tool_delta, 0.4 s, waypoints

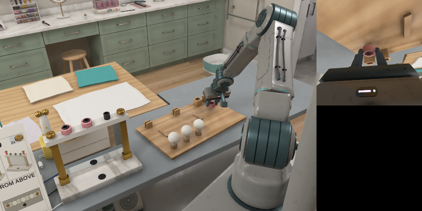R 218 711 1183, -12 86 50, -98 -1 -22, 34. Camera 759, -3 51 86, 100 5 0

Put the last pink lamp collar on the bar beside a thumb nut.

R475550444499501487466
